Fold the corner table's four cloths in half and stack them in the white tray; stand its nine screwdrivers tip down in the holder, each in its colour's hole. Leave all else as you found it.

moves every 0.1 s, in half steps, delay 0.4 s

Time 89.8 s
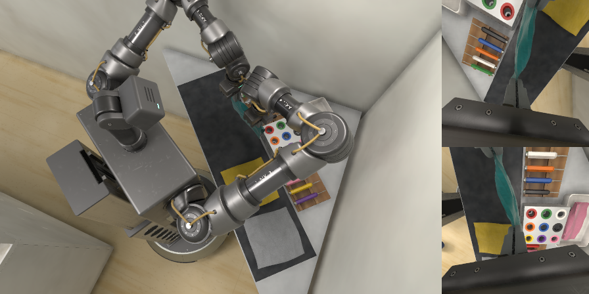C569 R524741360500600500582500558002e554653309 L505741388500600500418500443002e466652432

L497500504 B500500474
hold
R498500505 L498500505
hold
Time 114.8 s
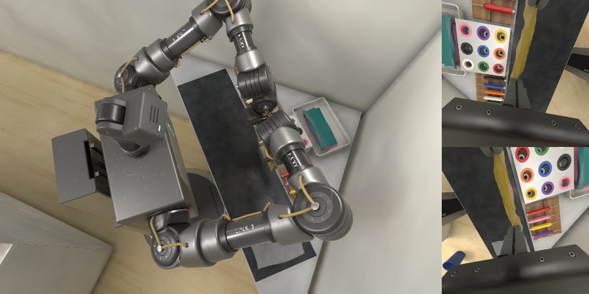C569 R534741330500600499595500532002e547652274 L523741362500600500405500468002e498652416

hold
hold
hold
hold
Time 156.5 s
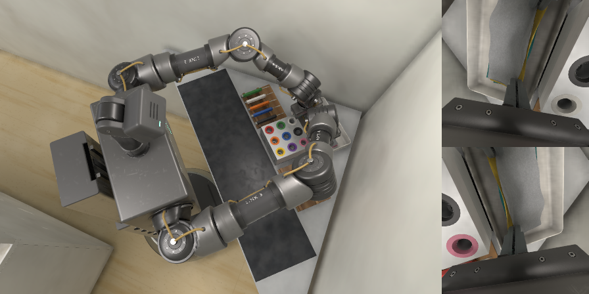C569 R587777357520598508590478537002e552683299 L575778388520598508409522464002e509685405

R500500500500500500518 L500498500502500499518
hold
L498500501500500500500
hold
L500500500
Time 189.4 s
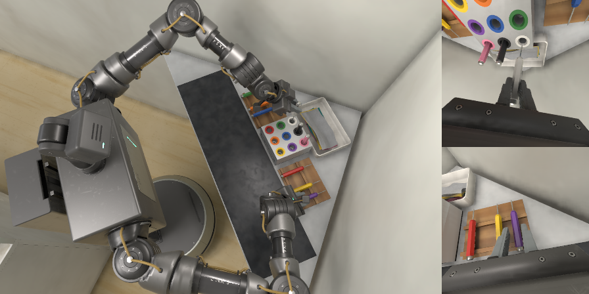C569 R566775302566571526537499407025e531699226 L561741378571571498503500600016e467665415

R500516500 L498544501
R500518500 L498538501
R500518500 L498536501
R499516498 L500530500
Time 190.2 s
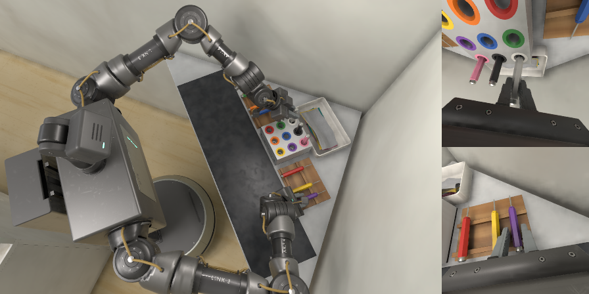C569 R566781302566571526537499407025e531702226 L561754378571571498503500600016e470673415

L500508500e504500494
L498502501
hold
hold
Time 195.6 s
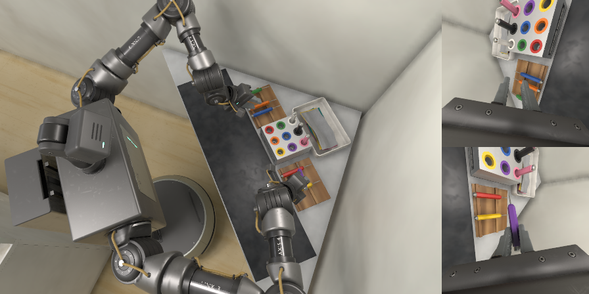C569 R559742310558571541550430551016e528672224 L522747387569571516433570475025e459665426

R495494525481470485500e501486520 L497506504476470492500e504500494
R494496523481470485500 L499508503476470492500
R493494526481470485500 L500510504477470494500
R492496529481470485500 L501512506477470494500
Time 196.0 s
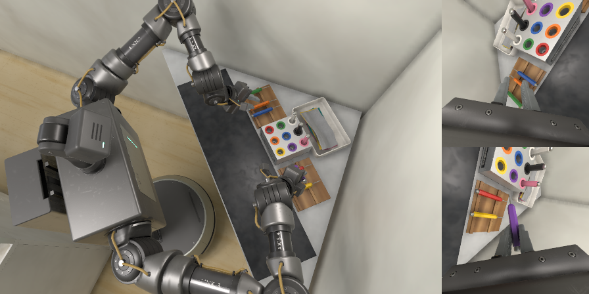C569 R557740316556570544528434569016e528671227 L521748388568571518445566449025e460666426

R494498532481470485500 L503514505476470492500
R493500535483470484500 L503516505476472492500
R492498538483470484500 L505516506476472492500
R492498538483472484500 L505518506476470492500
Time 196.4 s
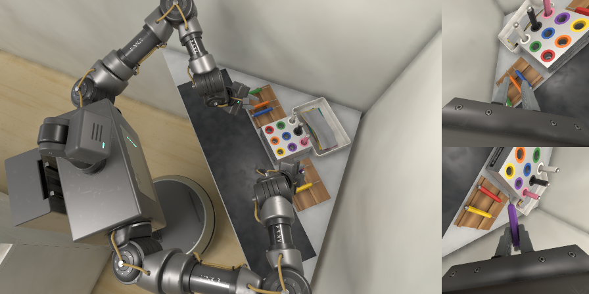C569 R556739321554570546505443582016e528668231 L521749389567571521462557427025e461667425

R495498538483472484500 L505520506476470492500
R496498540482470482500 L505520506476472492500
R495498543482470482500e498486537 L508522507478472491500
R495498543483470484500 L508526507478472491500
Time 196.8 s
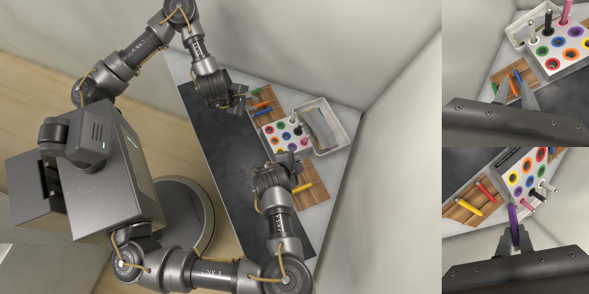C569 R555739329552571548480455587016e529668237 L522753391567571522482544412025e462670425

R497498542483470484500 L508528507475470490500e508526498
R498498541485470483500 L511530508475470490500
R501500542484470481500 L513534504477472489500e499568516
R507500541484470481500 L515548508478474491500e494602528
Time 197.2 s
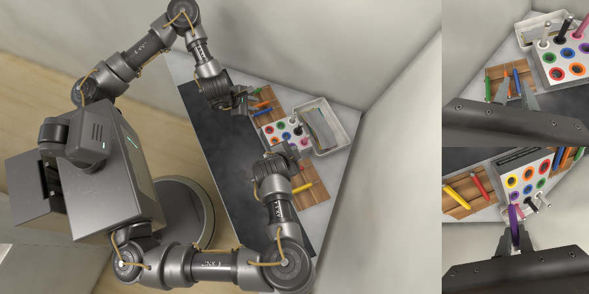C569 R554739337550571550456470585016e529666245 L524757392566571524504529404025e464675426

R514504538484472481500 L517560512478476491500e487602527
R520508530488478486500 L514556511484482495500e488574513
R519510520493486490500 L511540504491490496500e494542505
R513506507496492496500 L504522500
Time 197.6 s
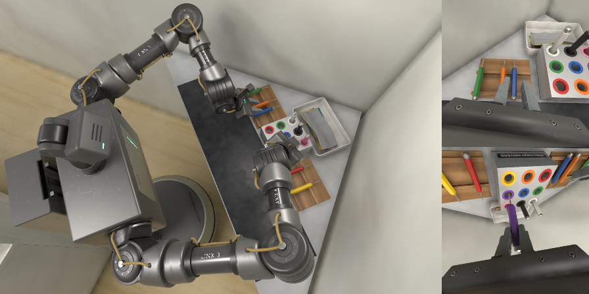C569 R554739346548571552436487576016e529665252 L526764393566571526526511404025e465684427

R504502500
hold
hold
R500508500 L500502500
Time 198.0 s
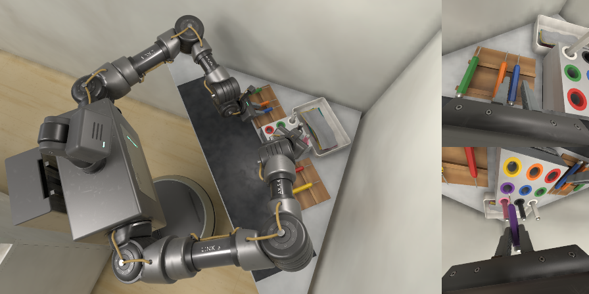C569 R558741352547571553425499566016e529666257 L529775395565571526537500407025e463700430

R500520500 L502506499
R500534500 L500512500
R498544501 L500516500
R500544500 L500518500
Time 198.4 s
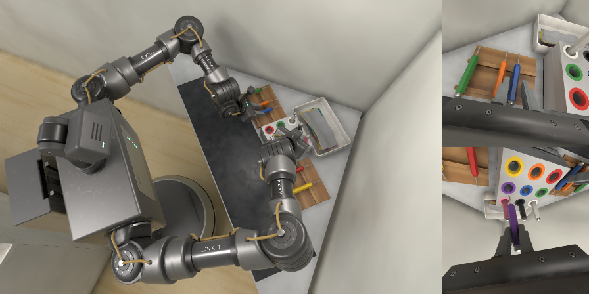C569 R558741352546571553425500566016e529666258 L529775395566571526537500407025e462701430

R499540498 L500518500
R499534498 L497518499
R499532498 L498516501e493522504
R498530501 L500512500e493524504
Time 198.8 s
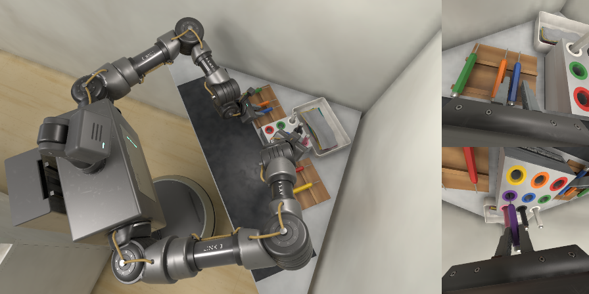C569 R558749352546571553425500566016e530671258 L529778395566571526537500407025e462703431

R498530501 L500510500e493524504
R503526501 Le495514503
R502518499
L500500500
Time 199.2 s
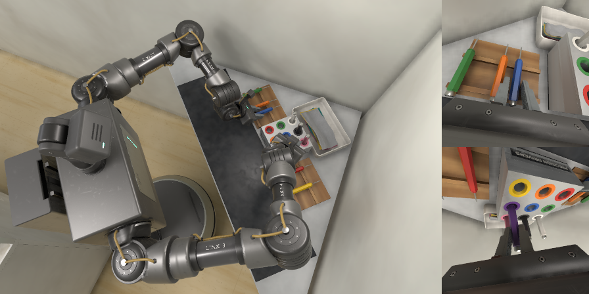C569 R558756352546571553425500566016e531676259 L529782395566571526537500407025e461706431

hold
R500500500
hold
R501500502500500500510 L500500500500500500494
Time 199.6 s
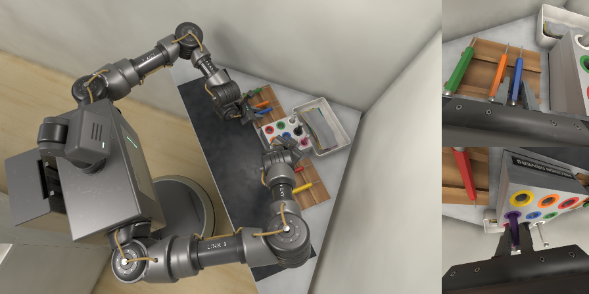C569 R558760352546571553425500566016e532680260 L529783395566571526537500407025e460709431

R501500502500500500509
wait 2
L500500500500500500494
hold
L500500500500500500494
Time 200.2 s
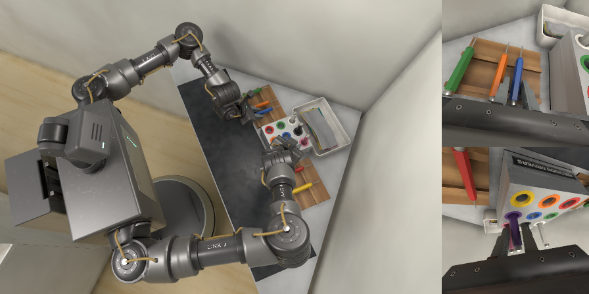C569 R558760352546571553425500566026e532680260 L529783395566571526537500407024e460709432

hold
hold
hold
R493488490 L499484498
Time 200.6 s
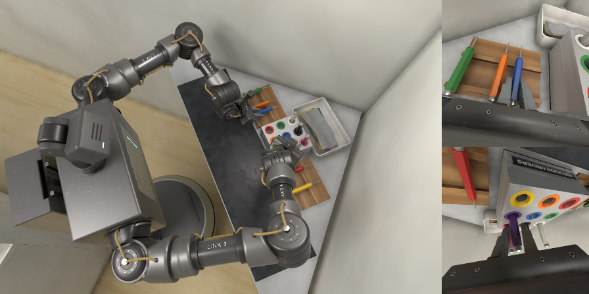C569 R558761352546571553425500566025e532680260 L529783395566571526537500407016e460709432

R483474479 L499464498
R473456469502502499500e495460471 L496440497503502501500
R465450462504506503500e492454471 L493428495505506502500e511444495
R473454460507514510500 L490432494513514504500e513432491
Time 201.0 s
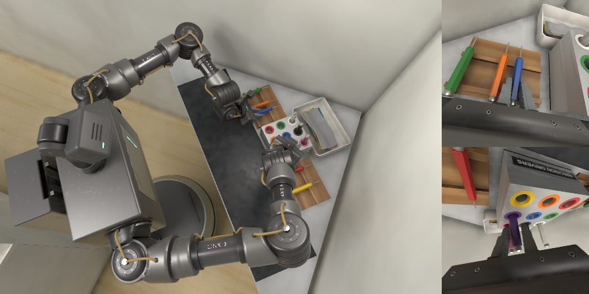C569 R558761352546571553425500566025e532680260 L529783395566571526537500407016e460709432

R484464463512522514500 L488450495520522508500e511430490
R495476469515526517500 L488464495523528511500e506428490
R500484473516528519500 L489472496523528511500e504434489
R503486479516530519500 L489474496522528509500e501448493
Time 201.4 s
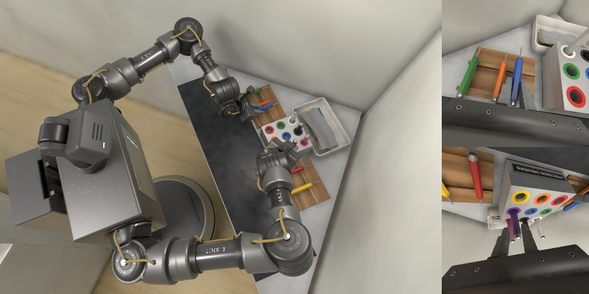C569 R553753346547570553426499567025e531673254 L528772395566571526535502406016e462702431

R501490479515530517500 L489476496524528508500e496470500
R502490481517530516500 L491476496525530510500e497476499
R501494479517528516500 L491480496525528510500e496476500
R504494480518528518500 L494480496524528508500e497466495
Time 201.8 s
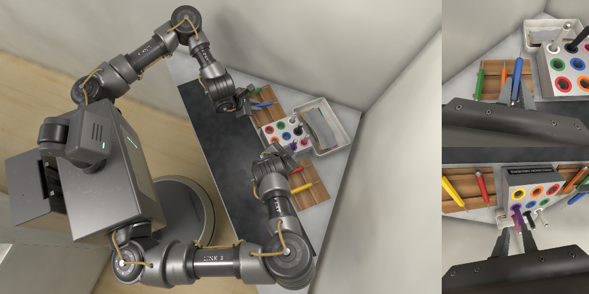C569 R551747339548571552440483578025e530670248 L526763393566571525516518403016e463687429

R503494479518528518500 L494480496524528508500e495456494
R501496479517528516500 L494480496522528509500e495460494
R502498481517530516500 L495482498522528509500e493472499
R502500481517530516500 L497482499524528508500
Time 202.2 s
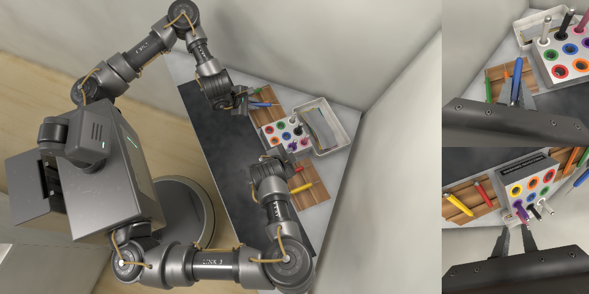C569 R551745335550570550461467586025e530669245 L524758393567571523495536407016e462681429

R502500481517528516500 L500482500523528506500
R504500480517528516500 L501482497523530506500
R503500479517530516500 L502482495523530506500
R501502479519530515500 L503482492523528506500
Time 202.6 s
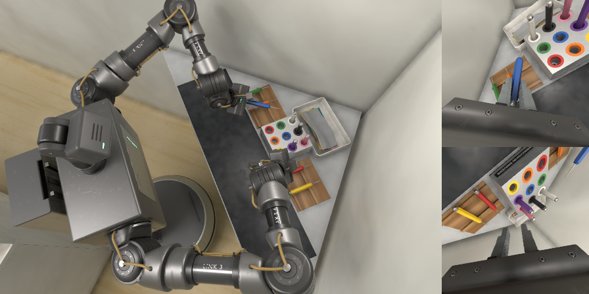C569 R552744331552570548484452586025e530669242 L522754392567571522473550417016e461674428

R501502479519528515500 L504482491523528506500
R504502480519528515500 L506482490523530506500
R502502481518528513500 L506482490523530506500
R502504481518530513500 L506484490523528506500
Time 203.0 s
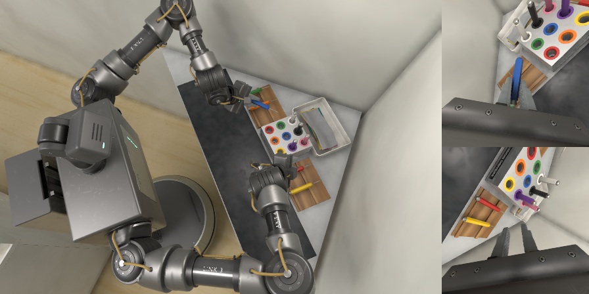C569 R552744326554571546509441580025e530670239 L523751391568571519455561435016e459671429

R502502481519530515500e497496495 L507484487523528506500
R502502481519528515500 L508486485523528506500
R502504481518528513500 L510486484524530504500
R503504483518530513500 L510486484524530504500
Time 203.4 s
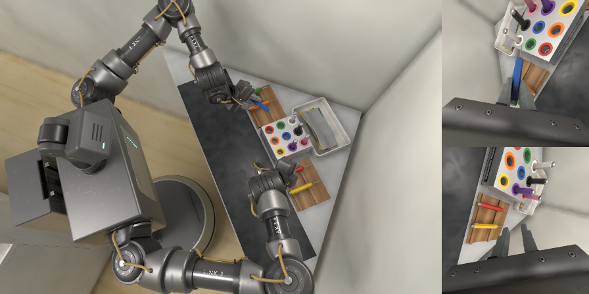C569 R553745322556570544531433567025e530672236 L524747389568571517440568458016e459668429

R502504486519528515500 L510488484522528504500
R502504486521528514500 L510488484522528504500
R501506484520530512500 L510488484524530504500
R502504486520530512500 L511490481524530504500
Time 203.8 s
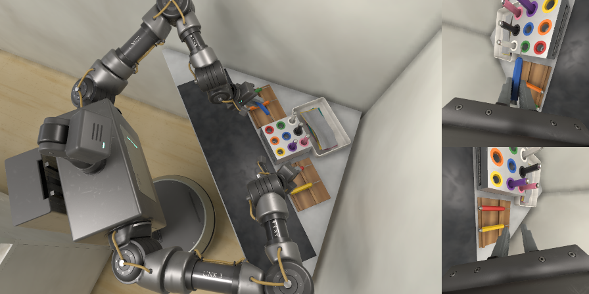C569 R553746318558570542551429549025e530672234 L526744386569571515431571484016e459666427

R501504488520528512500 L512492483524528504500
R504506489520528512500 L512494483524528504500
R502506490520528512500e500498504 L512494483522530504500
R503506492520530512500e501496506 L511494481524530504500
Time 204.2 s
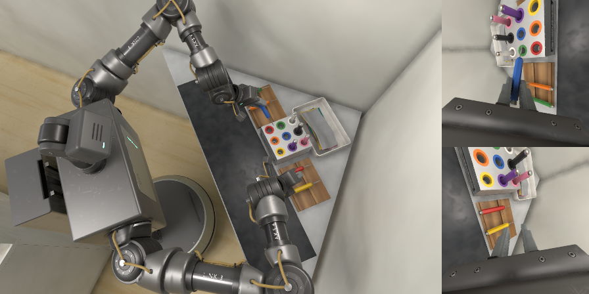C569 R554747315559570540566430525025e530673233 L528741383570571512428569511016e460664425

R502506495520528512500 L512496483523528502500
R503510496520530512500 L515498481523530502500
R504512496520530512500 L517498480524530504500
R504514496522528512500 L518498478524530504500
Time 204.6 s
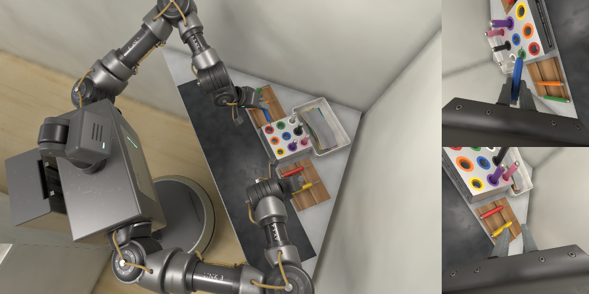C569 R554748313561570537576434500025e530673233 L530740379570571510432562538016e461663423

R504514496522528512500 L520496477523530502500
R504516496522530512500 L521496476523530502500
R504516498521530510500 L522498478525530501500
R504518498521530510500e504508516 L522500478522530500500
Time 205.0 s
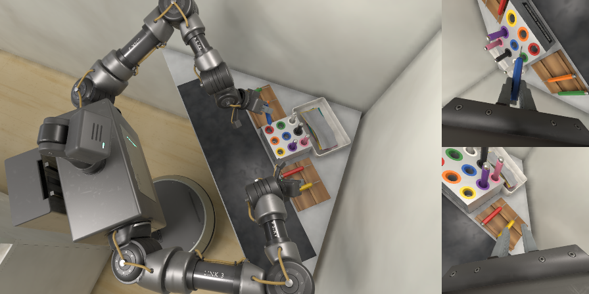C569 R555750312562571534578443475025e530674235 L533740375570571507441552562016e462662421

R505520497521528510500e503508510 L524498477522530500500
R505520497521528510500 L526498476522528500500
R505522497522530512500 L525498474525528501500e512490471
R506524499523530511500 L528498475525530501500e512490471
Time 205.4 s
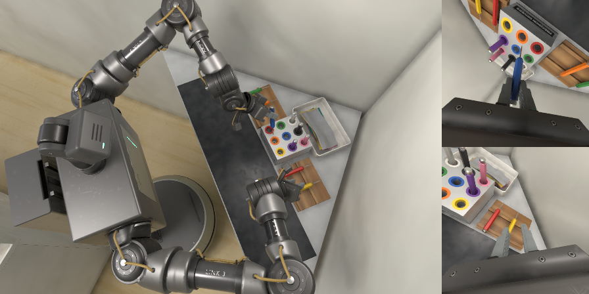C569 R556753311563570532574455450025e531677236 L538739370570571505456538581016e465662417

R506526499522528509500 L529498478524530499500
R507528501521528510500 L530500485524530499500
R510534502521528510500 L533504490524528499500
R513546503522528509500 L534508496518522500500
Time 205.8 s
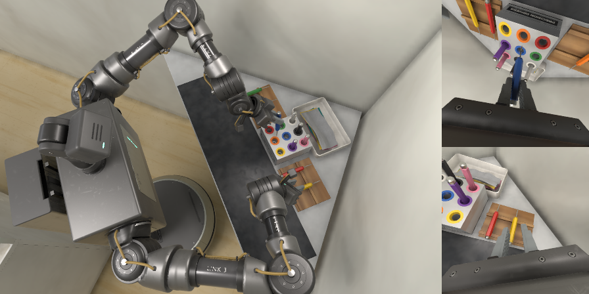C569 R557757310565571529564470429025e532680238 L543739365571571502475523594016e467662413

R513558504521524507500 L530512501513514498500
R513554504516516505500 L517508503506508499500
R511542504508508503500e503532496 L505502502
R505522502503504501500
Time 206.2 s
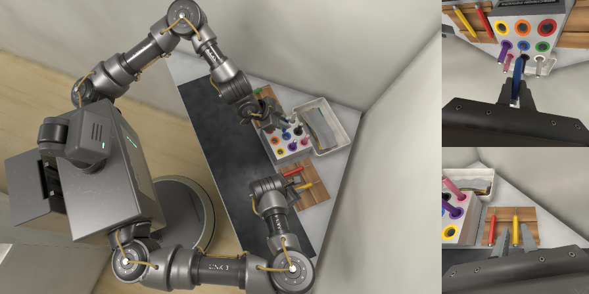C569 R559764311565571526549487414025e533685240 L550739362571571499496505600016e470661408

hold
hold
hold
R500504500 L500510500
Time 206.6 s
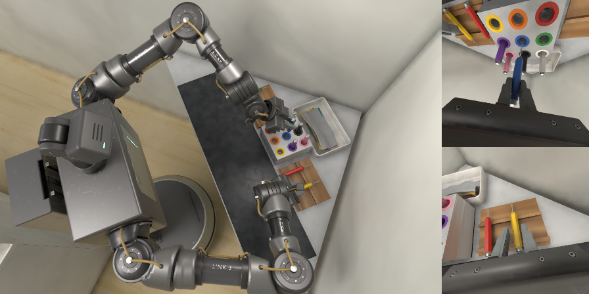C569 R562775311566571526538499407025e534695239 L554741362571571498503500600016e471663407

R498508501 L500522500
R498512501 L497534499
R498514501 L500542500
R500516500 L500542500
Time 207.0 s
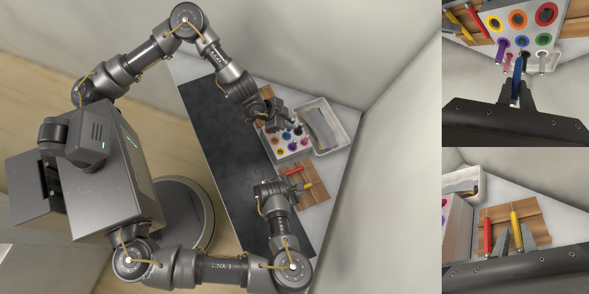C569 R562775311566571526537499407025e534696240 L554741362571570498503500600016e471663407

R500518500 L499540498
R499518498 L498534501e508516494
R497516499 L498532501e506514495
R498512501 L500528500e506520499
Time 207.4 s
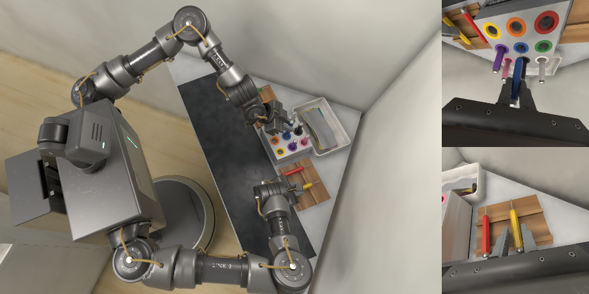C569 R562778312566571526537499407025e534697240 L554747362571571498503500600016e472668407

R498510501 L500530500
L500524500
R500502500 L500518500
hold
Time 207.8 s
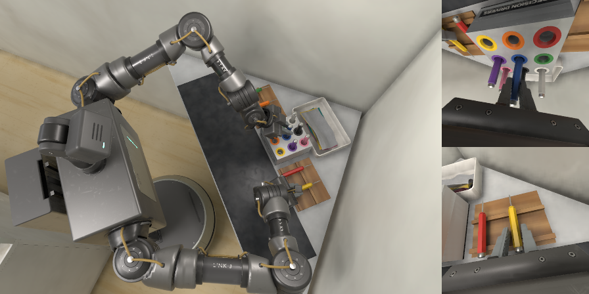C569 R562781312566571526537499407025e533700240 L554755362571570498503500600016e474672407

L497502499
hold
hold
R500500500500500500494 L500500500500500500510
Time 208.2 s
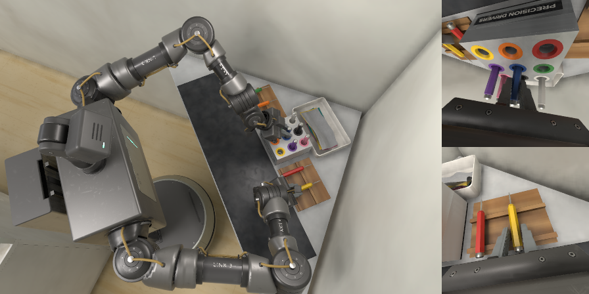C569 R562783312566571526537499407025e533701240 L554760362571571498503500600016e475676407

L500500500500500500509
hold
R500498500500500500494 L500498500
hold
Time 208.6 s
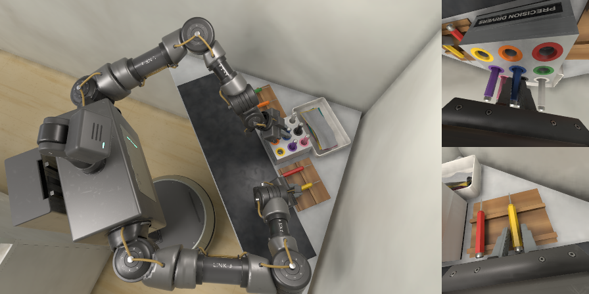C569 R562783312566571526537499407025e533701240 L554761362571570498503500600016e475676407

R498500501500500500494
R498500501
hold
hold
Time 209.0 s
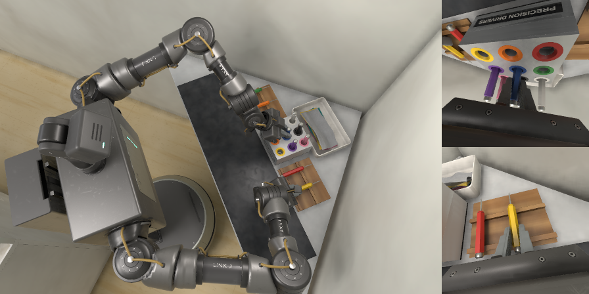C569 R562783312566571526537499407016e533701240 L554761362571570498503500600016e475676407

hold
R500482500 L487488500
R499464498 L473474500
R495440498497498499500e502456504 L458458501498498501500
R492428497495494498500e501438506 L448450504496494500500
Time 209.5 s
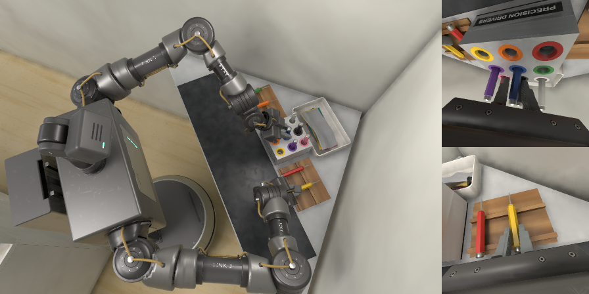C569 R561783312566571526537499407016e533701240 L554760362571570498503500600025e475676407

R490432498488484495500 L449452514488486499500
R488450495480476492500 L455464527480478501500
R491462496477472489500 L466476535476472501500
R492470497477472489500 L473484536476470501500
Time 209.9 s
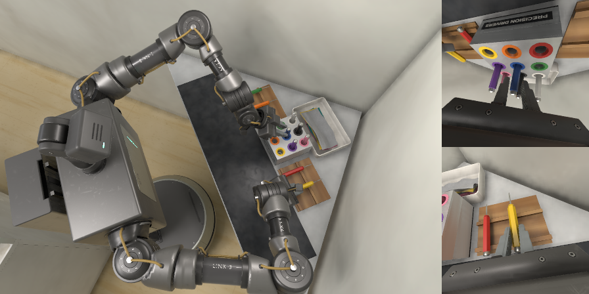C569 R561774312566571526539498408016e534697240 L548754362571571498502501600025e473672409

R492474497477472489500 L477490534476470501500e480490526
R491476496475472490500 L479490533476470501500
R489478496477472489500 L479490533476470501500
R489480496477470489500 L479492533475470499500
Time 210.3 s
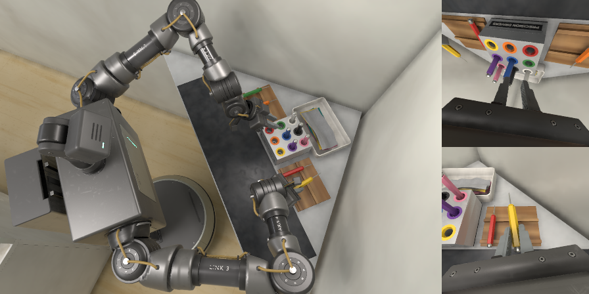C569 R559764311565570528553483417016e533686239 L539747368571570500485515598025e467666416

R492480497477470489500 L480494532475470499500
R494480496477472489500 L480496530475470499500
R492482497477472489500 L480496530477470498500
R492482497478472488500e495480489 L480498530477470498500
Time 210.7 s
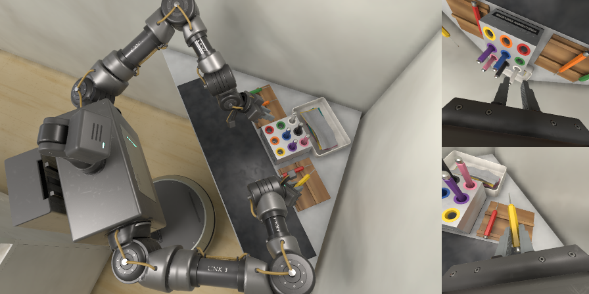C569 R557759310565570529567466434016e532682238 L534745375571571503465532588025e463665422

R494480496478472488500e495482489 L480500530477470498500
R495482498478470491500e494482487 L480500530477470498500
R494482501479470490500 L480500530476470496500
R492482502478470488500 L480502530476470496500
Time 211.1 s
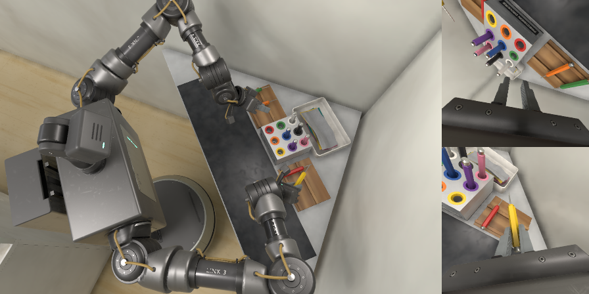C569 R555755309564570531575451457016e532678236 L530744381571571506448547571025e459665427

R491482504478470488500 L480504530477470498500e479500522
R492482506478472488500 L480502530477470498500e480498519
R491484509480472488500 L481502530476470496500e480500519
R491484509480470488500 L481502530476470496500
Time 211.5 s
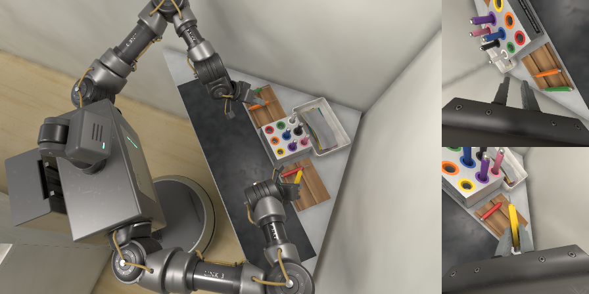C569 R554751309562571534578440482016e530674234 L526744388570570508435559549025e455666432

R490484512480470488500 L481504530476470496500
R490484512480470488500 L480504528476470496500
R488486513480470488500 L482504527478470496500
R488486513479470486500 L482504527478470496500
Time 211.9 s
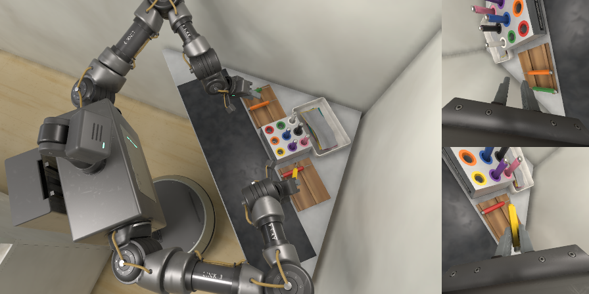C569 R552748311561570536573432509016e530672233 L522745394570571511429567522025e451667436

R489486514479470486500 L484504526476470496500
R490486516479470486500 L484504526475470495500
R490488516480470488500 L486504525477470494500
R488490517482470487500e497488504 L487504522477470494500
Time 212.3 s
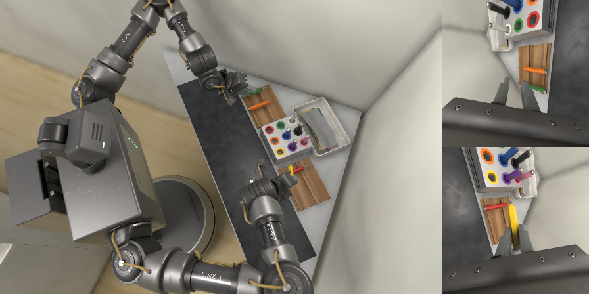C569 R550744313559570539562429534016e529670233 L518746400569571514429570495025e446668440

R490490516482470487500 L488504520477470494500
R490492516481470485500 L488506517477470494500e490500507
R490492516481470485500 L490506516477472494500e490502507
R491494518481470485500 L494506514477470494500e494500505
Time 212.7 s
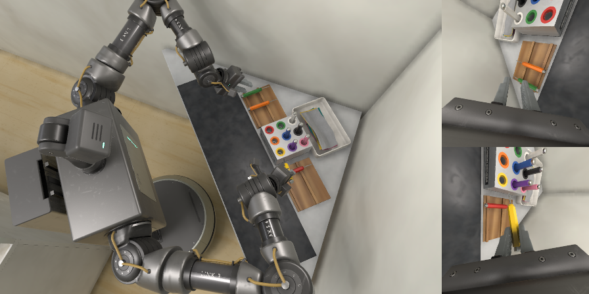C569 R548742316557571541545431556016e529668235 L515747406569571517436570467025e443670444

R491494518481470485500 L495508512477470494500
R492496520481470485500 L498510510476470492500
R493498521481470485500 L498512510476472492500
R492498524483470484500 L501514511476472492500
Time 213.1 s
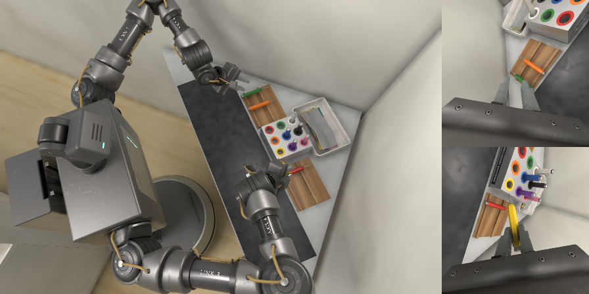C569 R546740320556570544523436573016e528666236 L512748409568571519449564443025e440670446

R493498526483470484500 L501516511476472492500
R493498526483470484500 L503516510476470492500
R494498528483470484500 L504518512476470492500
R495498530483470484500 L505520511476472492500
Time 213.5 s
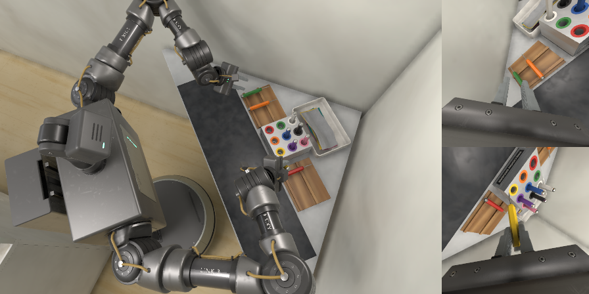C569 R544740324553571547499446584016e528665239 L512750411567571521467555423025e440672446

R496498531482470482500 L505522511476472492500
R497498533482470482500e498492528 L505524511476470492500e504514500
R497498533483472484500 L506524513478470491500
R498498532483470484500 L507526510478472491500
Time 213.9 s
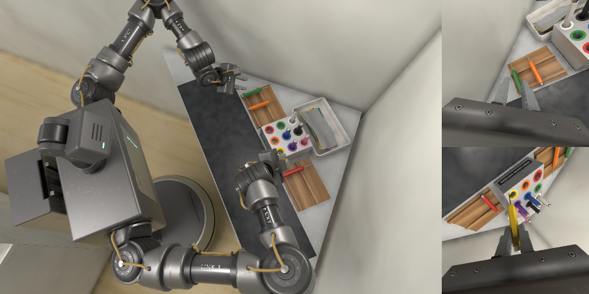C569 R543739330551570549474458587016e529666242 L513754414567571523488541410025e440676447

R498500532484470481500 L509530509476472492500
R501500533484470481500 L510534511475472490500
R507500532484472481500 L514548511477472489500
R514502531485472483500 L516560510479476490500
